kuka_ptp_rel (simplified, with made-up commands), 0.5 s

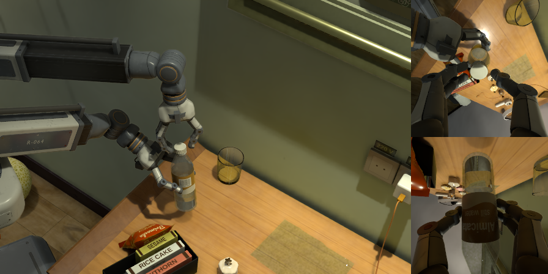R joints -6 67 16 -71 -55 5, 570 -310 144, 49 -73 -47, 80 59 -7, 52, tips 0 -36 145, 12 35 146, -12 33 146. L joints -40 97 238 6 -88 -164, 566 -290 271, 5 -17 -98, 91 -39 11, 40, tips 0 29 145, 12 -28 147, -12 -28 147. Torso joints 690. Camera -59 -1327 1537, 39 58 -71, 86 -51 6

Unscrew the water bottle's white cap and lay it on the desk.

R: GRIP(37.8)
L: PTP_REL {A1 -0.07, A2 -0.33, A3 0.3, A4 -0.01, A5 0.34, A6 0.04}
L: GRIP(22.8)
L: SET_thumb({thumb_x 0.0, thumb_y -3.4, thumb_z 0.0})
L: SET_index({index_x 0.0, index_y 5.8, index_z 0.0})
L: SET_middle({middle_x 0.0, middle_y 5.8, middle_z 0.0})
